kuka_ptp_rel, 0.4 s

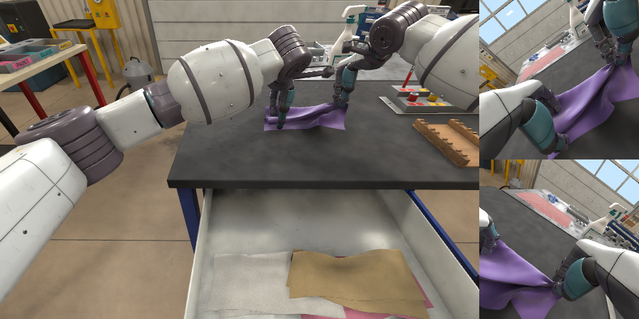R joints 119 49 -72 83 63 -71 36, 936 -323 918, 0 1 -100, 100 -2 0, 0, tips 21 44 154, 29 64 155, 6 64 155. L joints 116 12 -72 82 43 -86 62, 895 -125 881, 2 0 -100, -100 2 -2, 56, tips 21 -22 153, 30 -98 155, 6 -98 155. Torso joints 276. Base. Head 0 40. Camera 264 0 1234, 77 0 -64, 0 -100 0

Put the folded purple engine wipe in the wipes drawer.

L: PTP_REL {A1 -0.27, A2 0.40, A3 0.02, A4 1.24, A5 -0.29, A6 -0.44, A7 0.59}
L: GRIP(101.8)
L: SET_thumb({thumb_x -0.1, thumb_y 20.6, thumb_z -1.9})
L: SET_index({index_x 0.0, index_y -9.2, index_z 0.1})
L: SET_middle({middle_x 0.0, middle_y -9.2, middle_z 0.0})
